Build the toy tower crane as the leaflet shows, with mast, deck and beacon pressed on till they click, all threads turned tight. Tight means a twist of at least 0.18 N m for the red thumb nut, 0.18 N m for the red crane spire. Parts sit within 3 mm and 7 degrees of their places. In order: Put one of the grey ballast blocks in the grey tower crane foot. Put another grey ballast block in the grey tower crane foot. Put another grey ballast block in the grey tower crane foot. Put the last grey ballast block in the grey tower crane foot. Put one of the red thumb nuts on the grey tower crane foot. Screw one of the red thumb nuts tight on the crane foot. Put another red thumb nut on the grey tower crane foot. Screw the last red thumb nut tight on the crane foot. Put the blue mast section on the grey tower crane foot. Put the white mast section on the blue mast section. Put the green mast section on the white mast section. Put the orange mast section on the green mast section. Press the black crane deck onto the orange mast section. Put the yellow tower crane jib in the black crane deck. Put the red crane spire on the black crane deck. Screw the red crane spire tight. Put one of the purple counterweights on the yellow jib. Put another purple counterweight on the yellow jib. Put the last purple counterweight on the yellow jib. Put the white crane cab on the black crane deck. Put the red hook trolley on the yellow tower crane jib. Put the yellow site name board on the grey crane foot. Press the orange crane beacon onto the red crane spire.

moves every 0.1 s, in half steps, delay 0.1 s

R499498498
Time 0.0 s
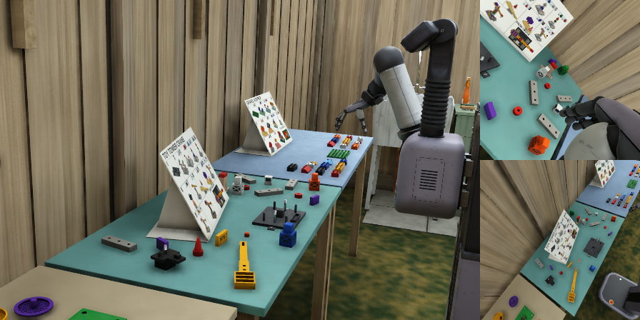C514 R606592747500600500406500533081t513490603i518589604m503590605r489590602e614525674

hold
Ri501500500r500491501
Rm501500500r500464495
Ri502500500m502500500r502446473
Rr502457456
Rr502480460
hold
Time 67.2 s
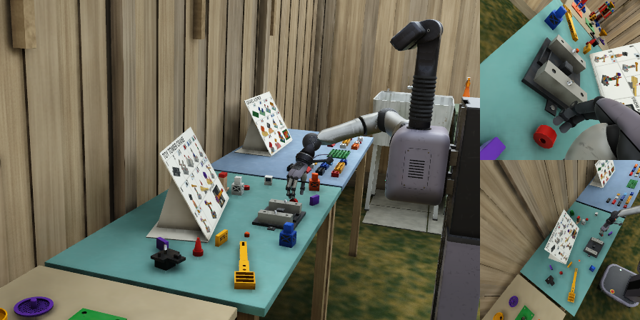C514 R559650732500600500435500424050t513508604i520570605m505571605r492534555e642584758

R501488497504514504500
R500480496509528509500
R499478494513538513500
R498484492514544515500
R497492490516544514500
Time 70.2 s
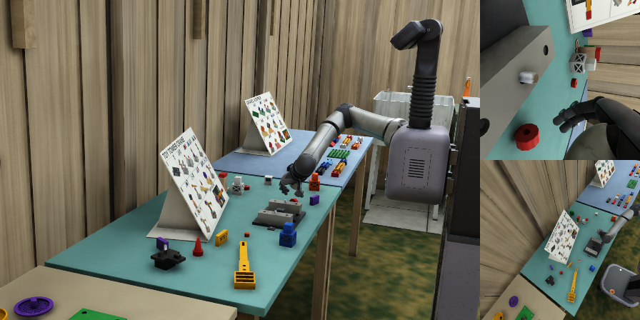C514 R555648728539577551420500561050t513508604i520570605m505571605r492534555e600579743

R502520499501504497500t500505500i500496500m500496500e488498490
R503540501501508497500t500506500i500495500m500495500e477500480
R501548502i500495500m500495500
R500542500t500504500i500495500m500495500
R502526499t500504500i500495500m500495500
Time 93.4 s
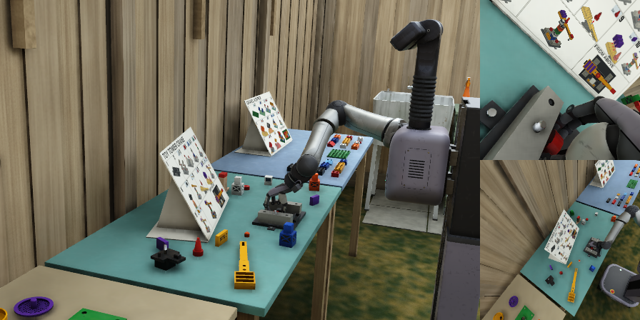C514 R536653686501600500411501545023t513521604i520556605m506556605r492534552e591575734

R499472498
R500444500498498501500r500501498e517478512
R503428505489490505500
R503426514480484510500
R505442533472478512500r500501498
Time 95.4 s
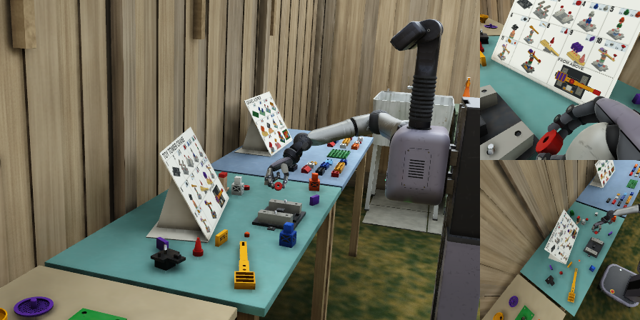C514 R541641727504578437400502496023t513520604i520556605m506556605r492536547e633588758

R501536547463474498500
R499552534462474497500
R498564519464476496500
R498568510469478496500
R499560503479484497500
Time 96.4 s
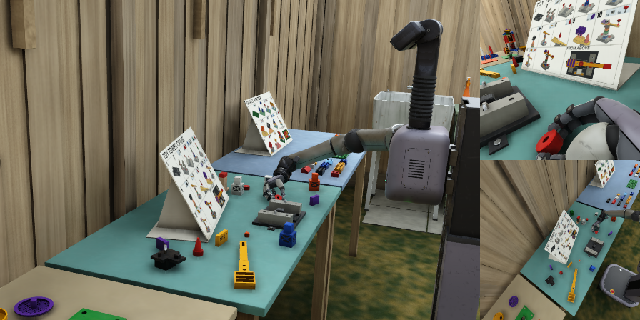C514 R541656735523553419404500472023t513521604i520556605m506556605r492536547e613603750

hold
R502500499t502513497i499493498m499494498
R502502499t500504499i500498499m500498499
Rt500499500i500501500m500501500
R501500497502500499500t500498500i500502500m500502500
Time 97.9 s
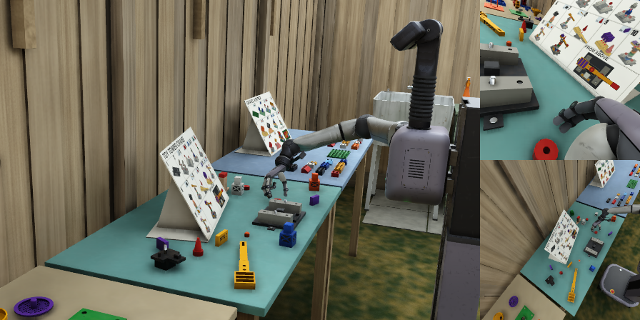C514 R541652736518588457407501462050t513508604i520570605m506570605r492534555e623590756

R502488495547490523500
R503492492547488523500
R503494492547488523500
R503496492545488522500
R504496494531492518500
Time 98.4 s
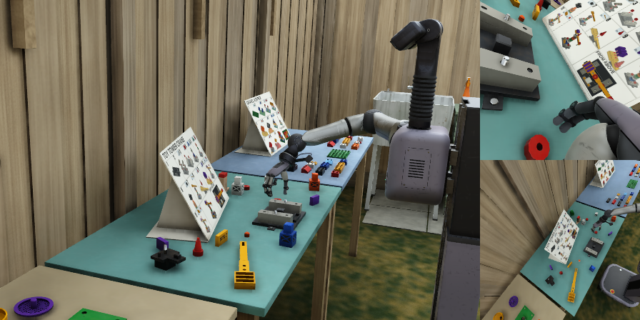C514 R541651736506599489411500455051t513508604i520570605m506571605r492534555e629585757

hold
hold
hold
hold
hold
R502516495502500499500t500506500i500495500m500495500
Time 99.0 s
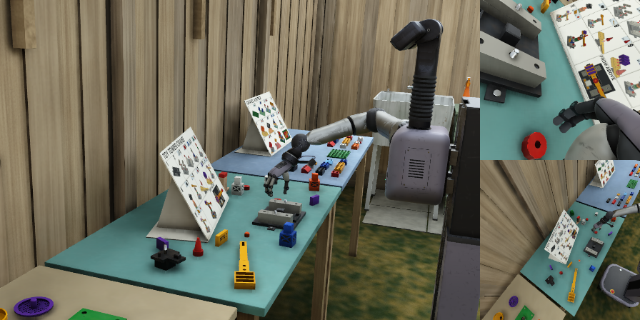C514 R542651736500600500412500453051t513508604i520570605m506571605r492534555e631584757

R503534492
R502542490m500495500
R501536493t500504500i500495500m500495500
R500522496t499504500i500495500m500495500
Ri500495500m500496500
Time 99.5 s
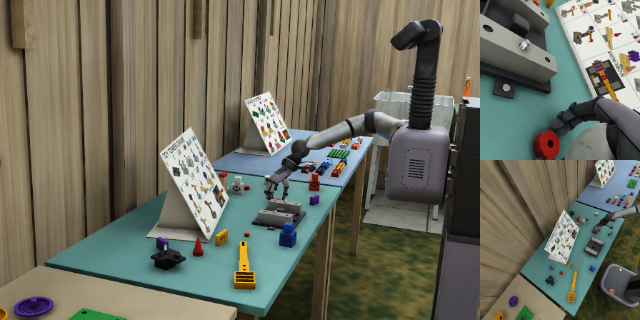C514 R542657735500600500412500453036t513515604i520563606m506563605r492534555e629585757

Rt500504500i500494500m500496500
Rt500504500i500494500m500496500
Rt500504500i500494500m500496500
Rt500504500i500494500m500496500
Rt500499500i500499500m500496500
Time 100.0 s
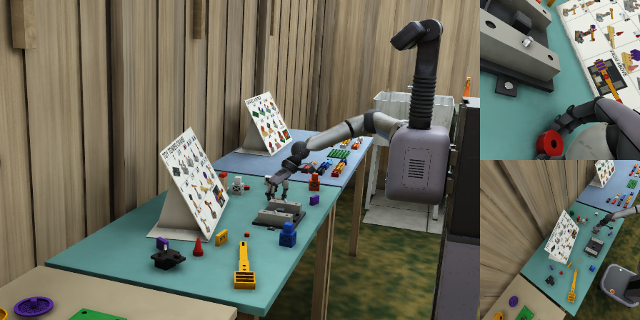C514 R542657735500600500412500453026t512519605i520556606m506558605r492534555e629585757

Rt500499500m500495500
Rt500504499i500496499m500499500
Rt501511498i500493498m500499499r500500499
Rt501512498m500499499r500500497
Rt501512497m499496498
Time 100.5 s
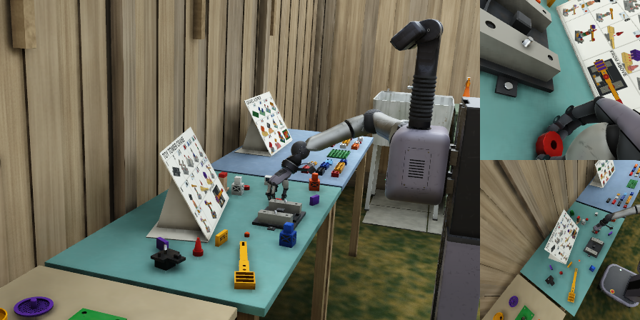C514 R542657735500600500412500453023t512519604i520554605m506556605r492534555e629585757

Rt501512497i498494498
Ri498493498r500500498
R501494497m500495498r500500498
R499462489500496500500t502512497r500500498
R497428477500490500500r500500498
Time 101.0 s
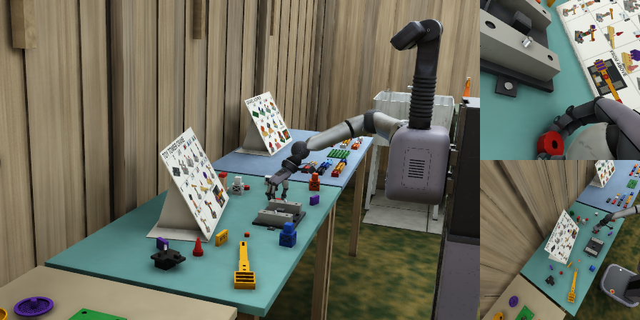C514 R542657735500600500412500453022t512520604i520554605m505556605r492534551e629585757

R495400451500478500500i499492498r500500498
R494392425502466499500r500501498
R490398400502460499500t501513497m500495498r500501498e470468490
R488412383502458499500t501515497i499491498m500494498e454470485
R488436369499464498500t501516496i498491497r500501499e444476481
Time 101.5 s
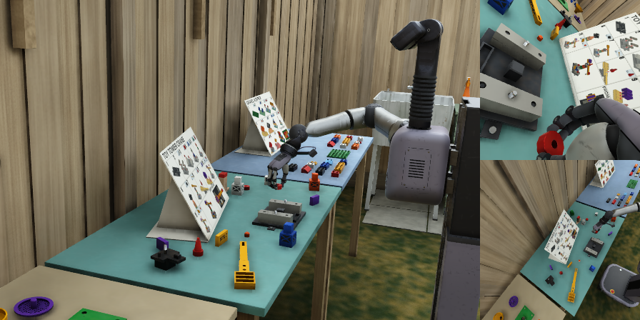C514 R540637720500600501423501436022t512520604i520554606m505555605r492535548e626579756

R487458359499470498500
R486482352500476500500r500501499
R485500351500482500500
R487518354
R488534365e417486450
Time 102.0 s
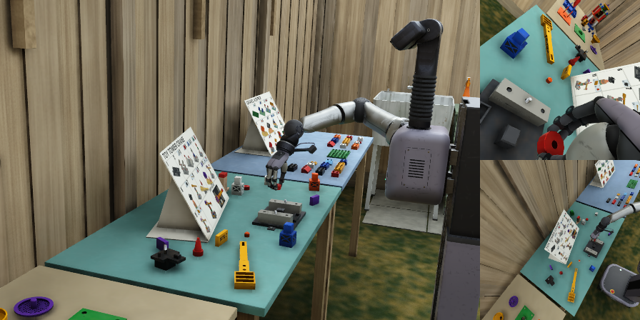C514 R537633695501600501435502424022t512521604i520554605m505556605r492536547e614574751

R493552392
R494562422
R497548454
R500528478
hold
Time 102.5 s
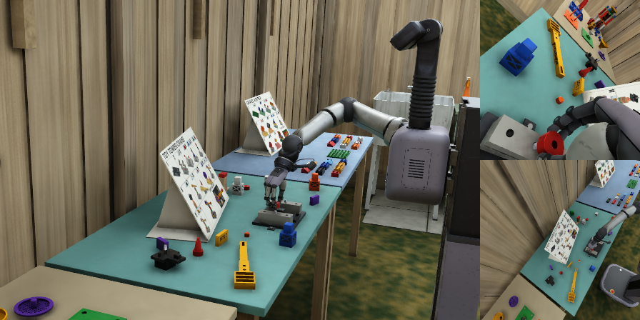C514 R535643677501600501435501424022t512521604i520554605m505556605r492536547e600573743

hold
hold
hold
R500506500498498501500
R502512499
R502516499
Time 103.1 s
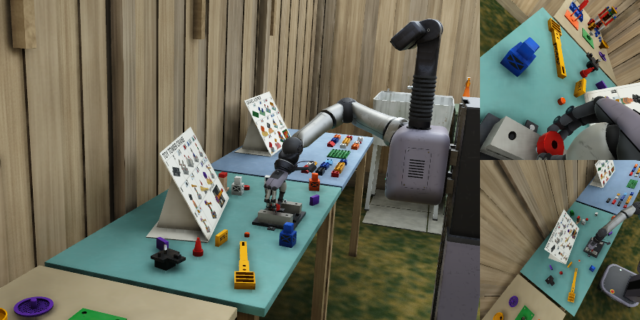C514 R535644677501600500436500423022t512521604i520554605m505556605r492536547e600574743

R501518497500504500500
R499514498500526500500e497486495
R499508498500550500500e498474492
R500504500500570500500e496484491
R499504498500590500500
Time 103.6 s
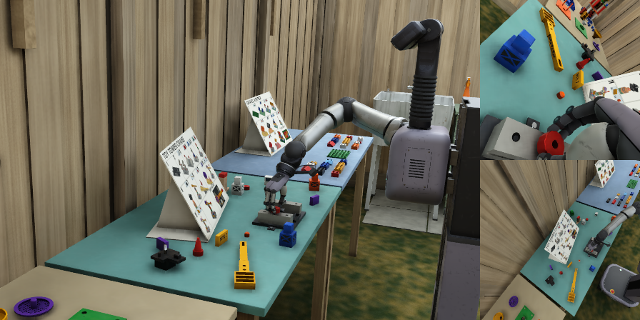C514 R536646677501600500425501434022t512521604i520554605m505555605r492536547e600573742

R498504501500606500500
R498504501499622503500
R496502502499632503500t504515496m500493497
R496502502500640504500e437520442
R498502501500642504500
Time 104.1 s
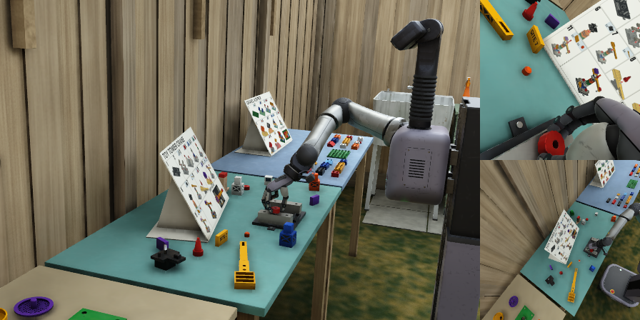C514 R535646677502600499400502503021t512521604i520554605m505556604r492536547e595573739

R499502503502642504500
R501502502501642502500e434526413
R501502502503620501500
R503502501503578501500
R502502499502540499500
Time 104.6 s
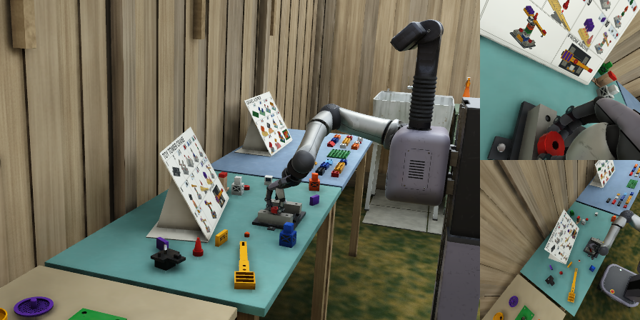C514 R535646678500600499440500580022t512520604i520553605m505555604r492536547e583577724

hold
R502502499500506500500
hold
hold
hold
Rt502508499i499496499m500497500
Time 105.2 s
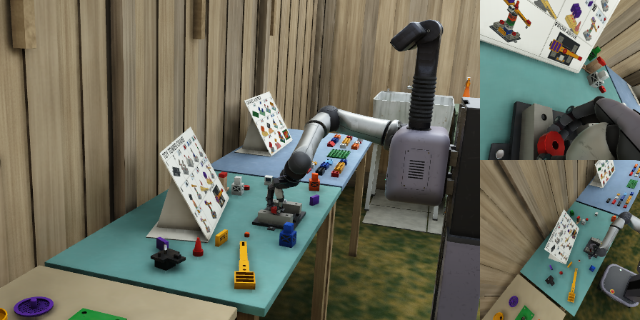C514 R535646678499600499450500586022t512520604i520553605m505555604r492536547e581578721

R502502499500498500500t500501500i500499500m500499500
R502502499502488499500t500498500i500501500m500501500
R502502499502470499500t500497500i500503500m500503500e509500518
R502500499502432499500t500497500i500504500m500504500
R503496496502392499500t500493500i500511500m500508500r500499502
R504494498500362500500t501491500i500513500m500510500r500499504e568476587
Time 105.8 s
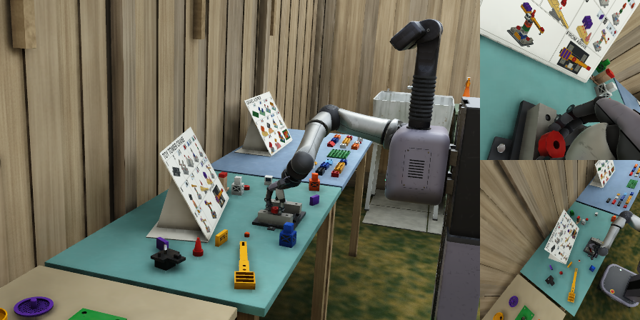C514 R535646678500600500427500568032t512515604i520559605m505560605r492536547e584576726

R503492496500356500500t501494500r500499504
R493492499500392500500m500505501r500499505
R480492496501434502500r500499505
R470496481501460502500e502504504
R467498465501466502500e484510486
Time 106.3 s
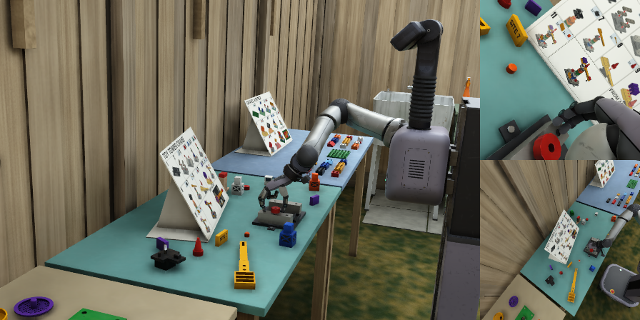C514 R533645677500600500400500506048t513509604i520569605m505569605r492534554e593574736

R461500462500464500500r500500501
R453498470500462500500t500503500
R452500489500460500500t500506500
R457500508500460500500t499508500
R475500526500460500500t497508500
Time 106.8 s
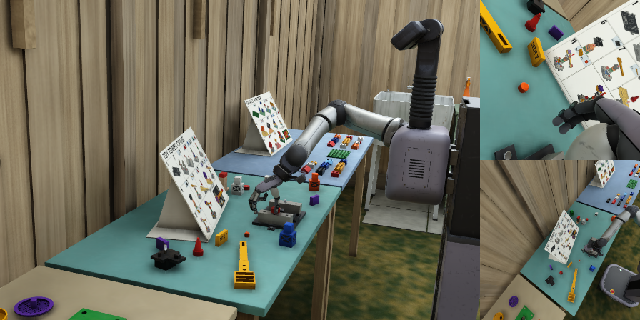C514 R526646672501600500401501483050t516506605i520569605m505569605r492534555e590575734

R496500536498460501500t495505500
R521500532498460501500t496501500
R540500522499460503500t498498500
R551498503501458502500t499496500
R555500484500458500500t501494500
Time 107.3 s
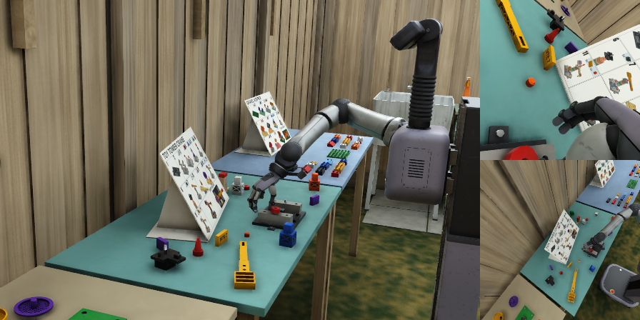C514 R527646678500600500411500454041t509516604i520569605m505569605r492534555e596573739

R546500461500460500500t503492500e504502503
R531500446500460500500t506493501e488506490
R510500439502460499500t508497501
R489498443502460499500t509502501
R471498456500460500500t506507500
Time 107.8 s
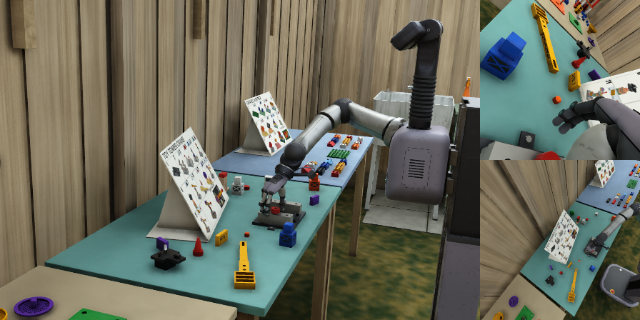C514 R533646671500600501425500433056t512501604i520569605m505569605r492534555e596574739

R461500477499460498500t502510500
R464500500500458500500t498511500
R475500522500458500500t495509500
R496500536498458501500t493504500
R517500543497458499500t493500500
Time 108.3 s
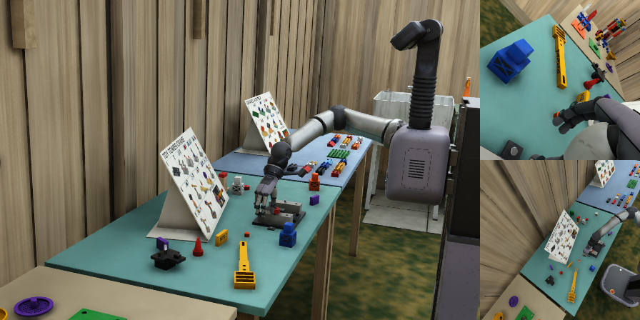C514 R527646670499600500449500414040t517516604i520569605m505569605r492534555e592581736

R538502535499458498500t494496500
R553502520500458500500t497493501
R559502497502458499500t500491501
R558502477502460499500t503491501e505520506
R544500458501460497500t507495500e488520490
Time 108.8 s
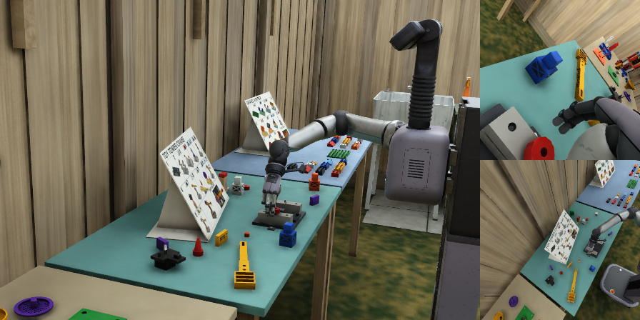C514 R534646674499600500472500404048t505509604i520569605m505569605r492534555e595585740

R527498446499460498500t509501501e472520476
R503498447499458498500t508506501
R484500454500458500500t504510500
R470500477500458500500t499511500
R465500497500458500500t494510500
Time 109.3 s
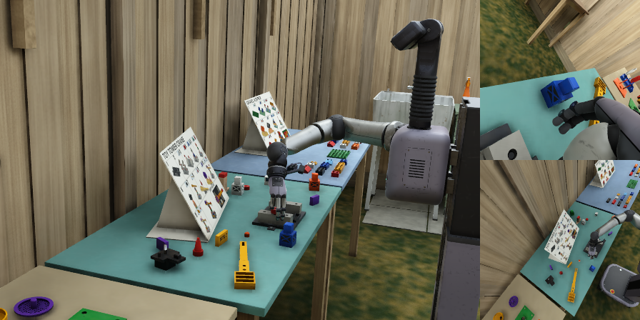C514 R537646665500600500503500400048t521509604i520569605m505569605r492534555e589589734

R471500523500458500500t491505500
R485500541500458500500t491500500
R505500551500460500500t493496500
R527502549500460500500t496492500
R545502536502460499500t500490501
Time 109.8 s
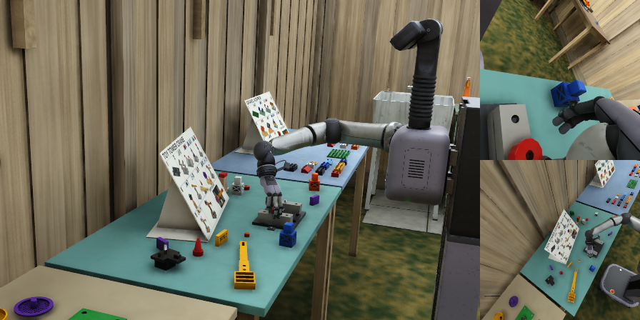C514 R534646672500600500530500405040t508517604i520569605m505569605r492534555e587590731

R555502517502460499500t503491501
R557500494502458499500t507494501
R552498474502458499500t509500501e494508492
R535498458501458497500t508506501e479506472
R514498453499458498500t505510500e469510457
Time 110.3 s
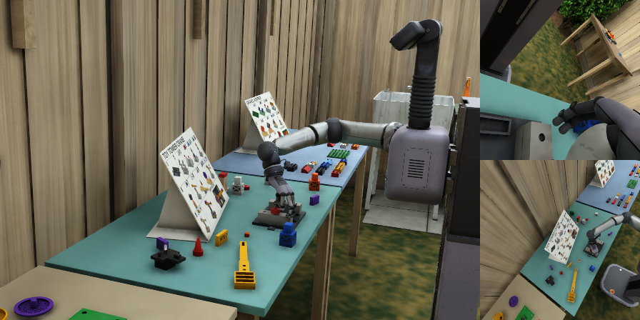C514 R544647672500600500555500417057t515499604i520569605m505569605r492534555e587591732

R491498460500458500500t500512500
R472500476500458500500t495511500
R462502499500458500500t492505500
R460502522502460499500t491500500
R467502546502460499500t492495500
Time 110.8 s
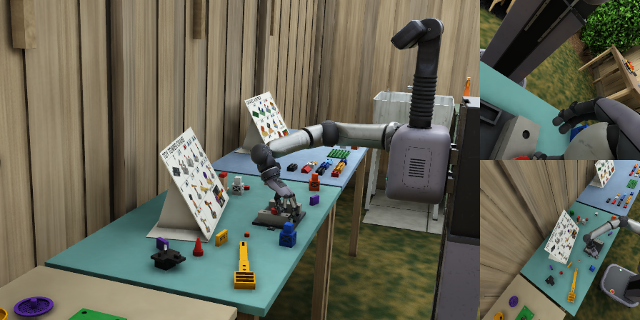C514 R540646669500600499576500435038t514519604i520569605m505569605r492534555e580591721

R476500559502462499500t495492500
R487500549502472499500t499490501
Rt503491501
Rt505494501
Rt504499500
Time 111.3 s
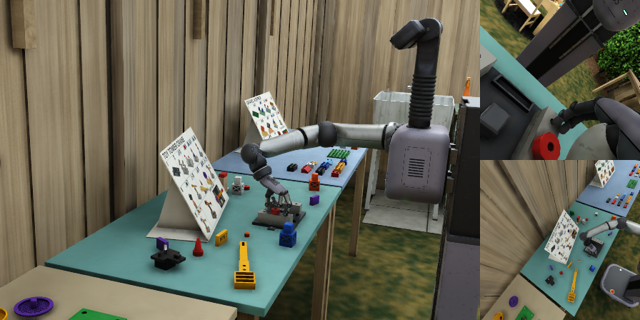C514 R537647677501600500586499450048t509509604i520569605m505569605r492534555e579591719

R500498500
Rt501502500
R500498500500496500500t500504500i500496500m500495500
R500498500500484500500t500505500i500495500
R498498501500470500500t500505500i500495500m500495500
R497498499501458502500t500505500i500495500m500495500
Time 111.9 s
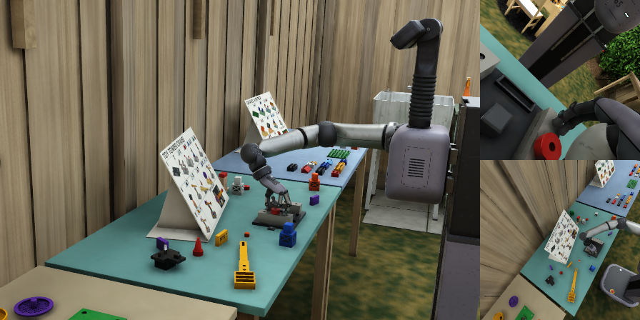C514 R537647677501600500589500454040t512512604i520565605m505565605r492534555e578591717

R497498499500452500500t500504500i500495500m500495500
R496498502500450500500t500504500i500495500m500495500
R496498502500452500500t500504500i500495500m500494500
R498498501500464500500t500504500i500495500m500494500
Rt500504500i500495500m500494500
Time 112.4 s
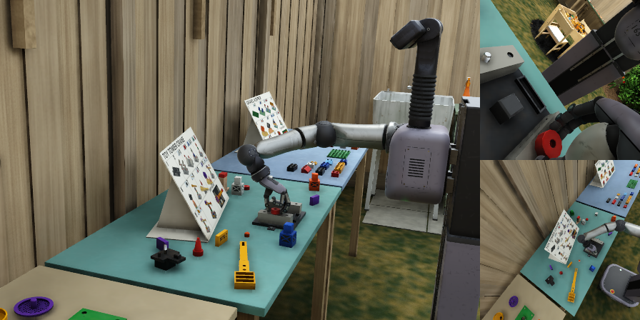C514 R536646678500600500598500481028t513518604i520559605m505558606r492534555e576590712

R500498500501494502500t500504500i500499500m500500499
R499500498501502502500t500506499i500497499m500496498
R499500498501514502500t501516496i499492498m500491496r500500498
R500498500500530500500t502525491i498486495m499485494
R500498500500568500500t502526490i498486495m499485493r500500497
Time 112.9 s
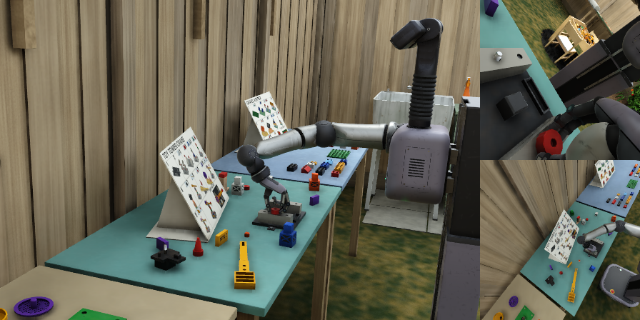C514 R536647678500600500599500487023t513521604i520557605m505556605r492534555e575589711

R499498498500610500500t503527490i498485495m499483493e533508575
R499498498500640500500t503526490r500500498
R499498498498654501500r500500498
R499498498497660499500r500500498e584496621
R500498500497662499500
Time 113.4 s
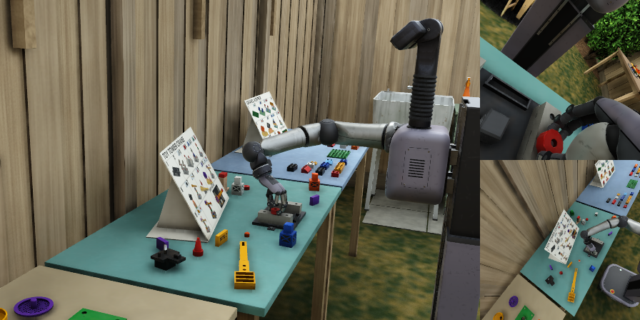C514 R535647678499600501568501427021t513522604i520555605m505556605r492534551e582590724

R500498500497660499500t502526490r500500498
R500498500498654501500e578452575
R500498500496636502500
R500498500495614503500r500501498
R500498500495598503500e524428508
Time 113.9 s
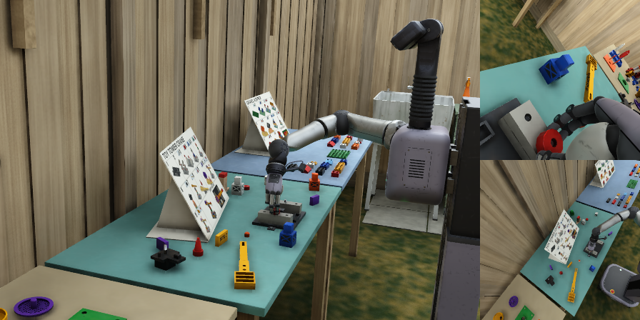C514 R535647678500600502462502407021t514522604i521555605m505556605r492534549e599581743

R502498499496590502500e511432495
R502498499498588501500e504460494
R502498499498588501500t501526490m500484493r500501500
R501498497498590501500e495508498
R501498497499602503500
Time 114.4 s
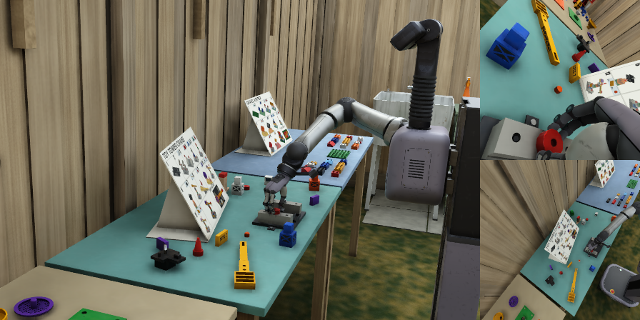C514 R535647678501600501415501447021t513522604i521555605m505556606r492535547e600573742

R501498497501624502500
R499498498501644502500
R499498498499656503500e425518426
R502498499502662504500
R502498499502662504500e421530401
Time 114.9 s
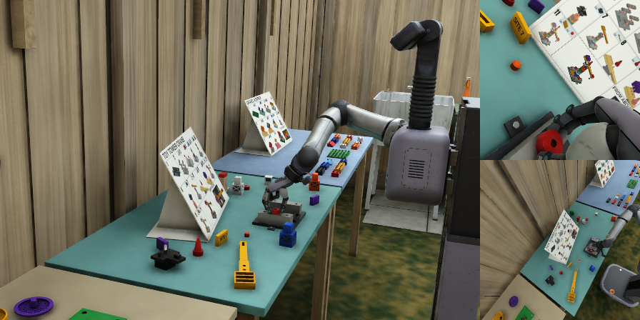C514 R535647678502600499405502532021t512521604i521554605m506555605r492536547e589576732

R504498498504636503500
R503498496503588501500
R503498496503544501500
Rt505528490i498488496
R503498496502506499500
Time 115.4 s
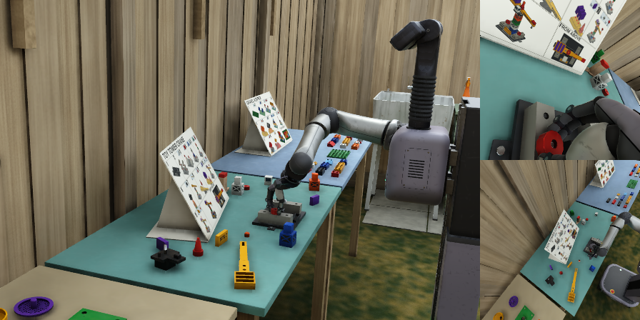C514 R535647678500600500449500586021t511521604i521554605m506555605r492536547e581580721

hold
hold
hold
Rt502514496i498493498m499492497
R501498497500496500500t500499500i500499500m500499500
R501498497500488500500t500498500i500501500m500501500
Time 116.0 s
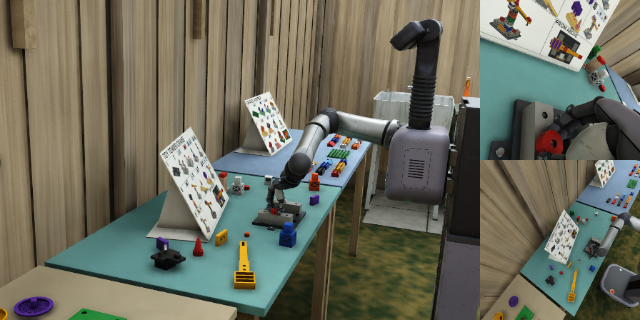C514 R535647678500600500450500587022t512521604i521555605m506556606r492536547e581580721

R501498497500472500500t500497500i500502500m500502500e511500521
R501498497500434500500t500497500i500504500m500503500
R502500499500398500500t500494500i500508500m500507500r500499502
R502498499500370500500t500496500m500506499r500499504e564478582
R504498498500358500500t501498500i499504500r500499504
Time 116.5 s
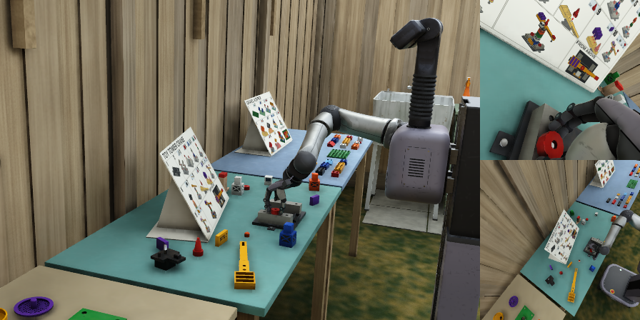C514 R535647678500600499416501555036t512515604i521563605m506563606r492535549e586577730

R504498498501354502500r500499505
R504498498501354502500m499500500r500499504e574488570
R504498498501370502500r500499503
R501498497499388503500r500500502e531466518
R501498497498402501500e512440492
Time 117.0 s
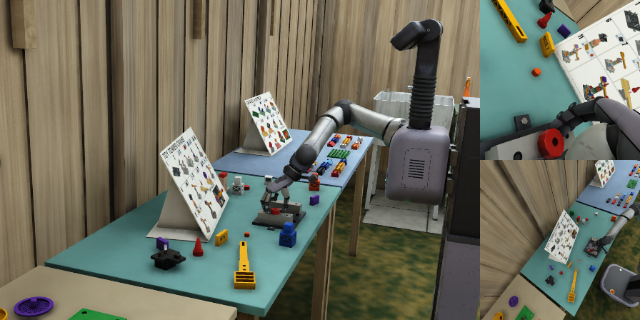C514 R536647678502600501404502472037t513514604i520564605m505564605r492534555e597575741

R497496499499412503500
R496496500499420503500m501501501
R493496499499424503500
R495498498499424503500
R498498496498410501500
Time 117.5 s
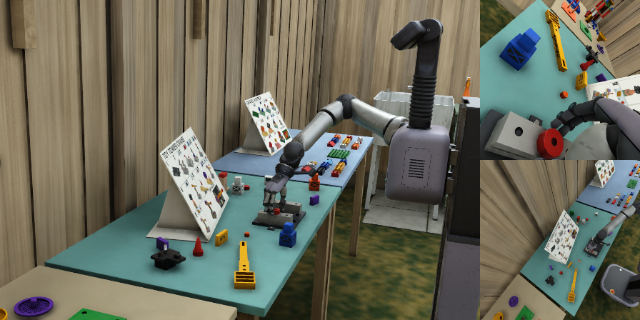C514 R535647678501600501439501421037t513514604i520564605m506564606r492534555e599573741

R501498497498390501500
R503496496496396502500
R504496494496426500500
hold
hold
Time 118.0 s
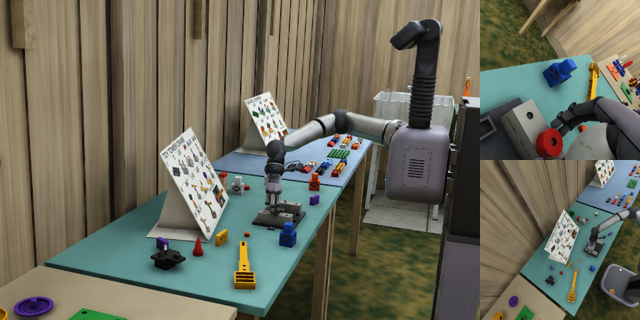C514 R535647678500600500489500401037t513514604i520564605m506564606r492534555e595583740

hold
hold
hold
Rt500505500i500494500m500494500
hold
R500500500501502502500t500505500i500494500m500494500
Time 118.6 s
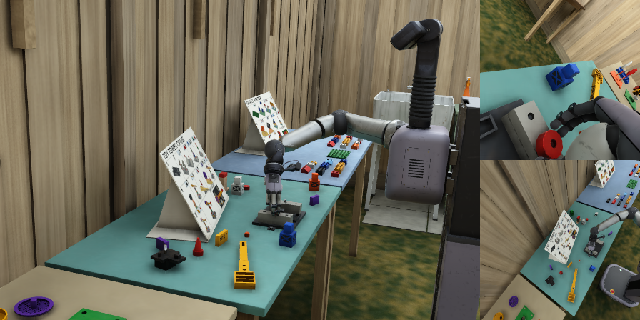C514 R536647678500600500493500400032t513516604i520561606m506561606r492534555e594584739

R500500500501504502500t500504500i500494500m500494500
R502498499500514500500t500499500i500494500m500494500
R501498497500528500500t499500500i500499500m500498500e512492510
R500500500500552500500t501511497i499495498m499495497r500500499
R500500500500576500500t502522494i498490496m499490495r500500497e527458518
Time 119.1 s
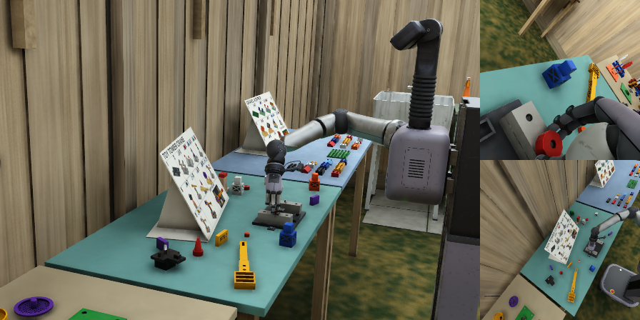C514 R535647677500600500480500402024t512519604i520555606m506556606r492534555e596583741

R500498500500590500500t503528490i498486495m499486493
R499498498498594501500t502525491e508396480
R499496498498574501500t502525491i498485495m499485494r500500498
Rr500500498
R500496500t503526490r500500498
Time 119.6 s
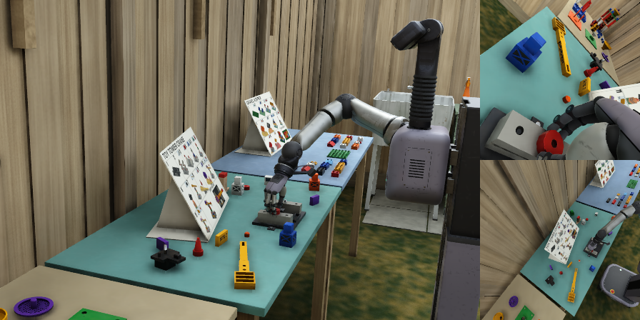C514 R535647677500600500435500424021t512521604i521554605m505555605r492534552e598570740

hold
Ri497487496r500500498
hold
hold
R499498498501512502500t501526491i498485495r500501498e493460472
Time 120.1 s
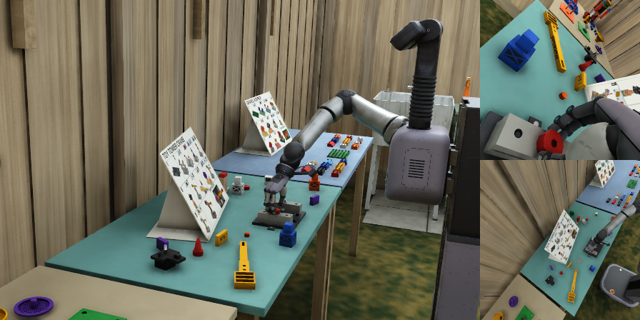C514 R536647678500600500431500428021t513522604i520555605m504555605r492534549e598565738

R499498498501526502500
R500498500502538499500e486422437
R502498499501544497500
R501498502499548498500t502527490i498487495r500501499
R501498502498550501500
